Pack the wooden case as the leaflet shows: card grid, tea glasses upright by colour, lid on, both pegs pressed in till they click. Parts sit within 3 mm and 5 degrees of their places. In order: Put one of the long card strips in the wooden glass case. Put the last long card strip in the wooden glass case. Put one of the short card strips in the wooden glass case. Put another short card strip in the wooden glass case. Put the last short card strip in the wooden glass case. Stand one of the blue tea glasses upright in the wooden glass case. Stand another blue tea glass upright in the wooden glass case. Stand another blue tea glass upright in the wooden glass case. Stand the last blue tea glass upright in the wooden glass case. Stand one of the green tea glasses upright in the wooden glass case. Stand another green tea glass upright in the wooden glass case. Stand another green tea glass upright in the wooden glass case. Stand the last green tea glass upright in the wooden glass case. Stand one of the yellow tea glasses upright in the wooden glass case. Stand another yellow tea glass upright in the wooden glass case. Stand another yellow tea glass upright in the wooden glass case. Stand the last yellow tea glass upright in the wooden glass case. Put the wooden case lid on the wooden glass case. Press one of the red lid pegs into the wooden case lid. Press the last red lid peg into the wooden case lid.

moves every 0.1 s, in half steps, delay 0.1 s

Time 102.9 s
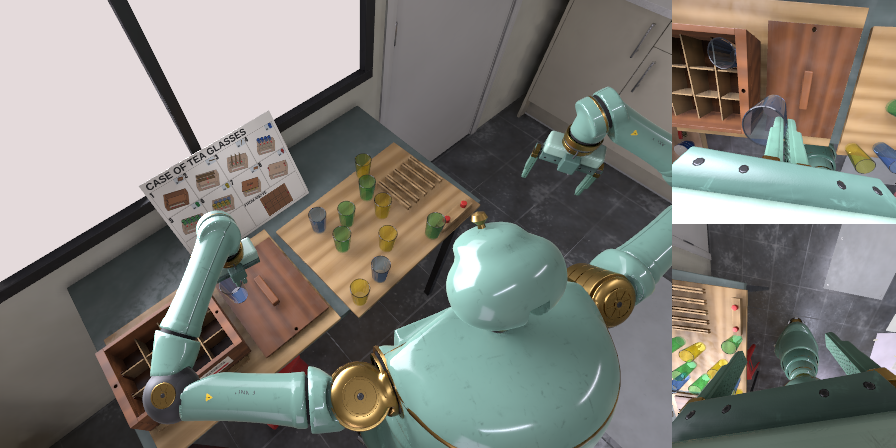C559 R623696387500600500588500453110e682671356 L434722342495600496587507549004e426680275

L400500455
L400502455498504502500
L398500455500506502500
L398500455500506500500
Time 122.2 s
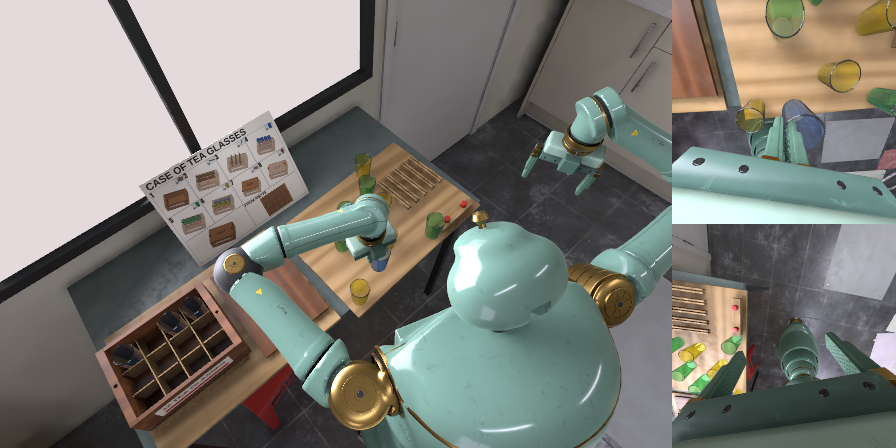C559 R623697387500600500588500453110e682671356 L517732361505600503592494540005e449676328

L411452485500490498500e445488428
L395474481500482500500e442500417
L389488480500476502500
L392496476498472502500
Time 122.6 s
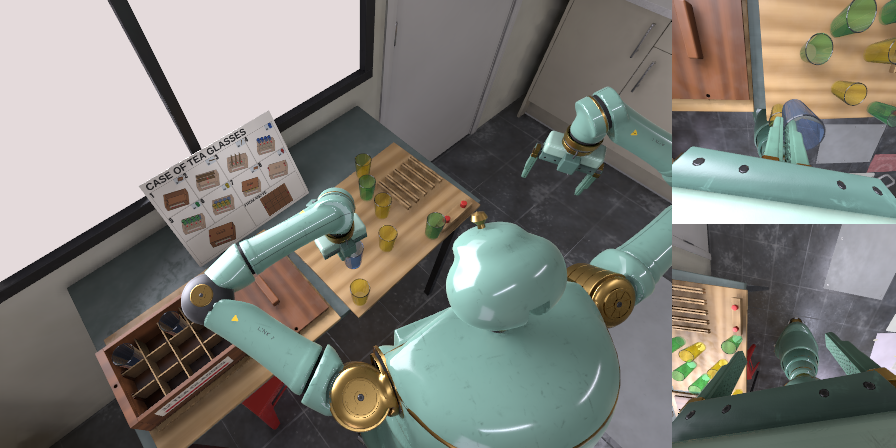C559 R623697387500600500588500453110e682671356 L497723357506600504587493548005e438671313

L392498472498468500500
L391500468500466500500
L391500466500466502500
L393500465500466502500
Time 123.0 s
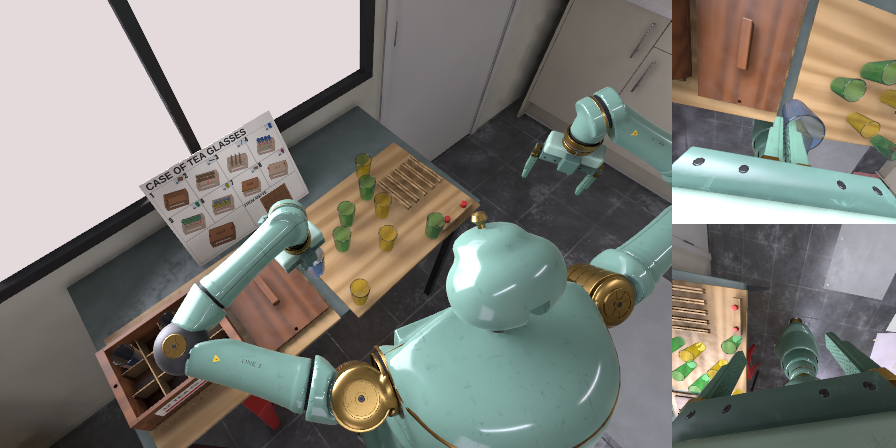C559 R623696387500600500588500453110e682671356 L474722351505600505573493567005e429674293

L395502463500468502500
L394500461500468500500
L394500461500466500500
L396500461498466502500
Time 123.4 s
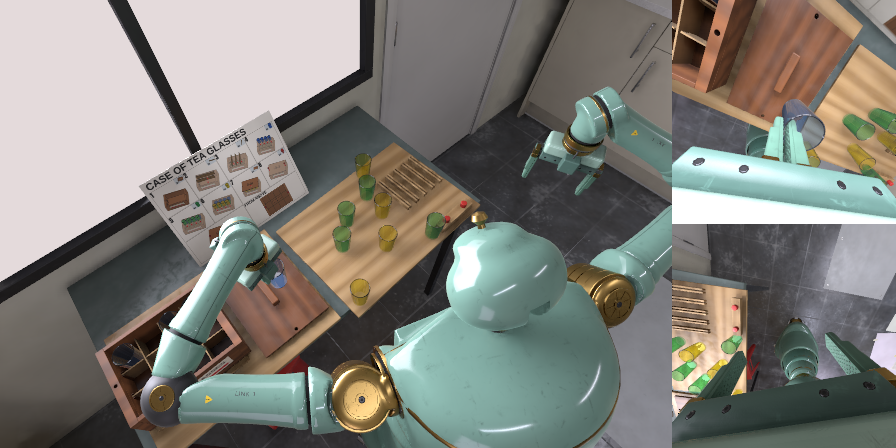C559 R623696387500600500588500453110e682671356 L451722343504600506555493583005e426678274

L396500461498466502500
L394500459500468502500
L394500457500468502500
L396500457500466500500
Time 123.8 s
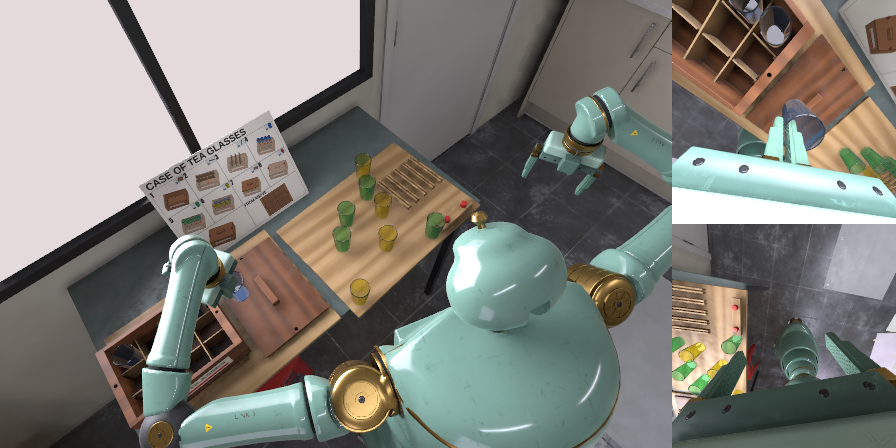C559 R623697387500600500588500453110e682671356 L431722336502600506536494593005e427682261

L396500457500466500500
L396500457500466502500
L394500457500468502500
L394500457500468502500
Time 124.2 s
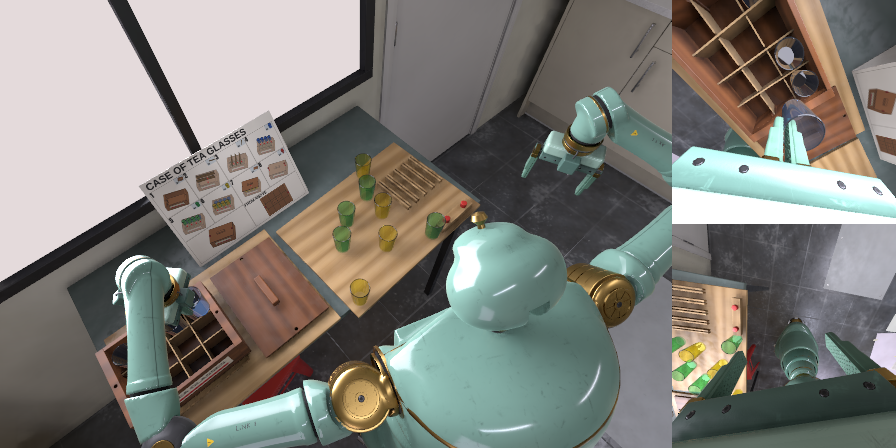C559 R623696387500600500588500453110e682671356 L408722327501600507511493599005e428684255

L396502457500470502500
L400504459500476502500
L406504462500484502500
L423508468500490502500
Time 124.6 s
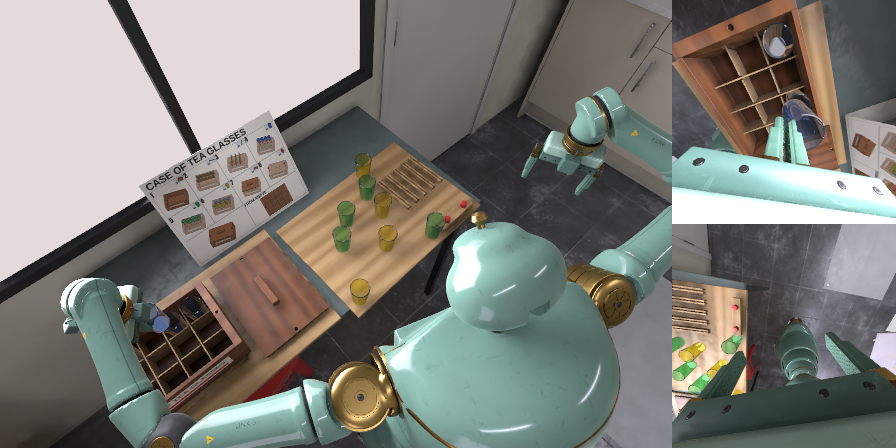C559 R623696387500600500588500453110e682671356 L384723317500600507489493599005e428684256

L448512476
L473510487
L490508495
L498506498
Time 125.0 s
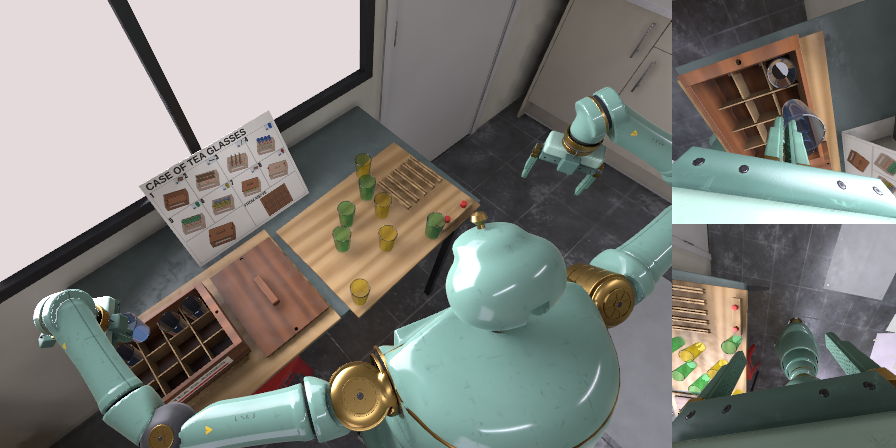C559 R623696387500600500588500453110e682671356 L374725313499600507486493599005e427683260

L500504500
hold
hold
hold
L502524498498500502500
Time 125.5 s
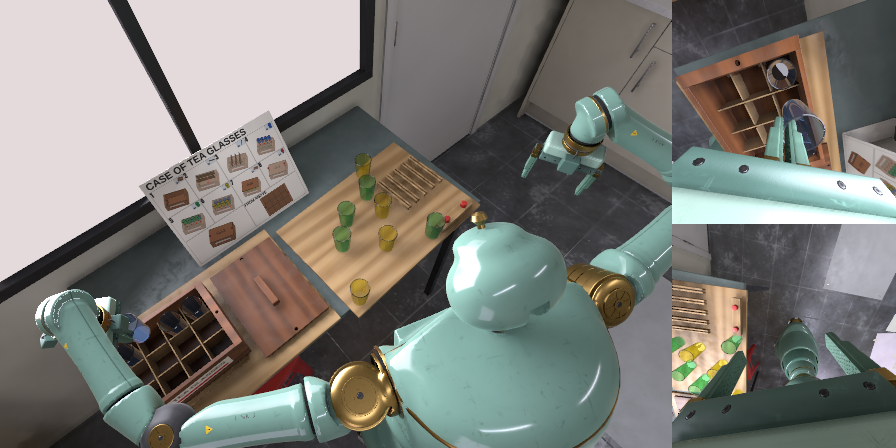C559 R623696387500600500588500453110e682671356 L374726313499600506486493599005e427683260

L504550496
L502570498
L500580498
L500576500
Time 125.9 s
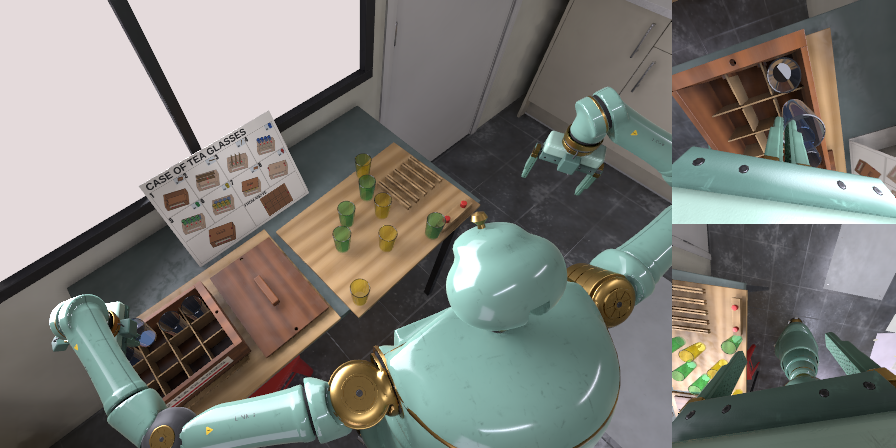C559 R623696387500600500588500453110e682671356 L374734313498600505486495599005e427685259

L500562500
L500542500
L500524498
L500510498500500502500
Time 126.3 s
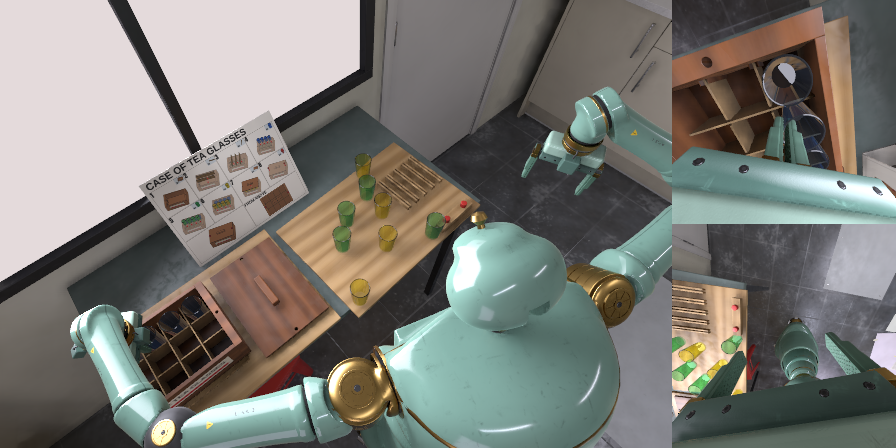C559 R623696387500600500588500453110e682671356 L374750313498600505486495599005e427687259

hold
hold
hold
L500500500500500500513
hold
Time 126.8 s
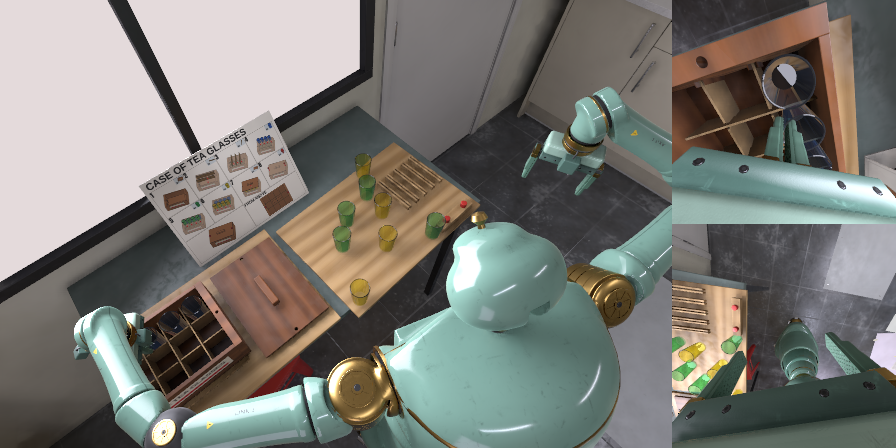C559 R623696387500600500588500453110e682671356 L374752312498600505486494599005e427687259

hold
hold
L502486500
L502462500
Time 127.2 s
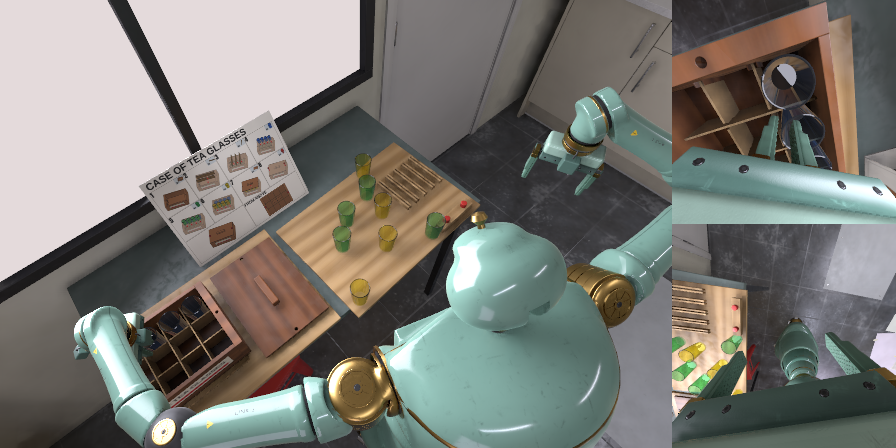C559 R623696387500600500588500453110e682671356 L374752313497600505486494599018e427687259

L519446512
L547446533
L569460550500504500500
L582478559500508498500
